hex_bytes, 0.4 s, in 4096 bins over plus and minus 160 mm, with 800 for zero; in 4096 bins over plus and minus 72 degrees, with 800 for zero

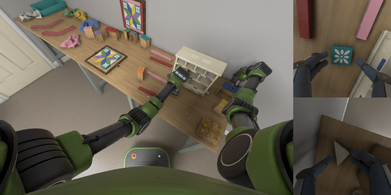R 669 705 528, 0 100 1, -22 1 -97, 44, tips 0 -31 145, 12 30 147, -12 30 146. L 219 702 483, 0 100 0, 42 0 91, 68, tips 0 43 145, 12 -42 147, -12 -42 146. Base. Head 0 60. Camera 747, 0 87 50, 100 0 0

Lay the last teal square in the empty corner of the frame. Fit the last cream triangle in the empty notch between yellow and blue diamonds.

8037FF8EE7F2803800A798008008008008008008008008007F48048F37FC7F480E74E800800800800800800800800800800800800800800
